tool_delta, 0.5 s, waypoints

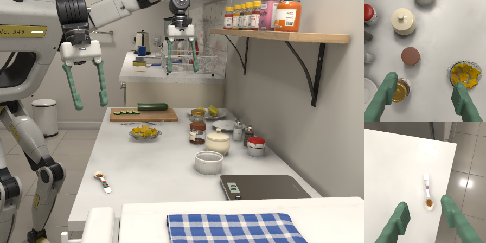R -236 202 870, 24 94 -26, -86 8 -50, 50. L 8 149 1273, 9 96 -27, -99 6 -14, 86. Camera 1188, 1 27 96, 100 -4 0

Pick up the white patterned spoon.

R456510623500500500500 L464507626499499500500
